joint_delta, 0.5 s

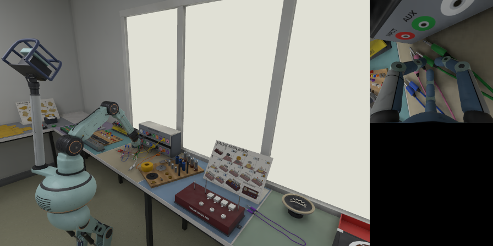R joints 9 50 92 -73 -21 -131, 668 -33 17, 62 23 -75, -71 -26 -66, 21, tips 0 -20 147, 16 7 145, -17 7 146. Torso joints 284. Base. Camera -872 -1080 857, 89 33 -31, 35 -94 2

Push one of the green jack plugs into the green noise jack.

R504494508492499504511t500500500i503513503m499510502 B500500500
